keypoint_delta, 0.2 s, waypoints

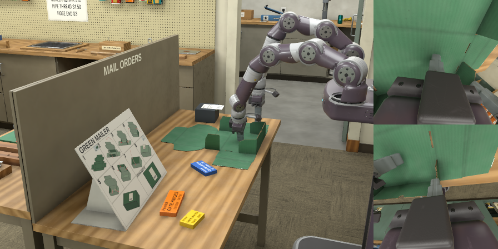R 345 669 1947, 2 99 -10, 34 9 94, 0. L 252 736 1864, 14 91 39, 32 -41 85, 0. Base. Camera 752, 0 34 94, 100 1 0

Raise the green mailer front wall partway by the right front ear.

R518496494500500500500500500 L501507500503501498503500498 B500500500
